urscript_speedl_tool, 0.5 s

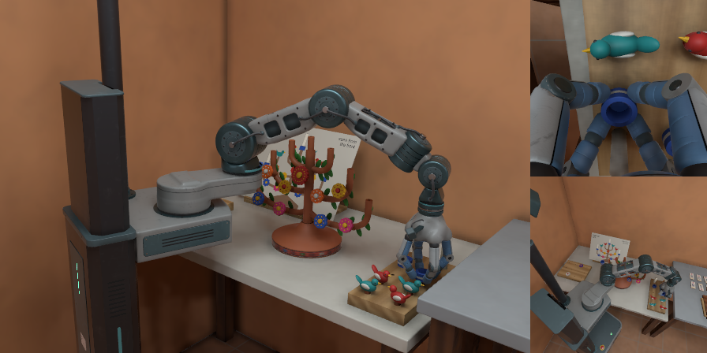R 406 648 1290, 0 100 0, -8 0 100, 31, tips 0 -25 157, 26 0 157, 0 25 157, -24 0 158. Base. Camera 712, 1 30 95, 100 -2 0

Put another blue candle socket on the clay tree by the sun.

speedl(in_tool([0.027, 0.039, -0.124, 0.00, 0.00, 0.00]), a=5)
rq_move(229)
set_thumb([0.000, 0.000, 0.000])
set_index([0.000, 0.000, 0.000])
set_middle([0.000, 0.000, 0.000])
set_ring([0.000, 0.000, 0.000])
set_base([0.000, 0.000, 0.000])
